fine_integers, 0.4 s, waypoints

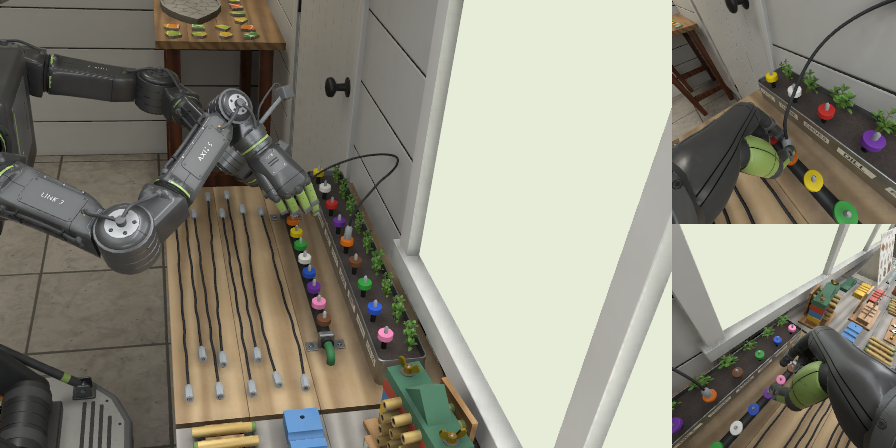R 610 -252 230, 43 21 -88, 40 -92 -2, 15, tips 15 26 124, 15 68 125, 6 44 74, -10 40 66, -21 40 59. L 634 -5 72, 44 -19 -88, -41 -91 0, 0, tips 20 -44 121, 15 -65 126, 7 -45 62, -10 -43 55, -22 -42 50. Base. Camera 342 -1418 936, 23 82 -53, 97 -22 9
60995,-25189,22962,-28719,-5933,-7265,1515,1531,2588,12392,1533,6836,12547,639,4369,7417,-953,4015,6620,-2100,3955,5938,63373,-472,7190,28836,-6153,7429,0,2024,-4410,12060,1540,-6455,12568,695,-4539,6210,-987,-4290,5526,-2175,-4203,5023,0,0,0

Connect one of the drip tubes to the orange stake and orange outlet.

61134,-25170,22829,-28724,-5930,-7225,1476,1586,2566,12389,1519,6793,12541,644,4302,7402,-957,4010,6585,-2080,3958,5950,63127,-460,5274,28871,-6173,7056,0,2168,-7845,9883,2639,-1405,9496,695,-4539,6298,-1022,-4242,5588,-2204,-4276,5076,6,-4,0
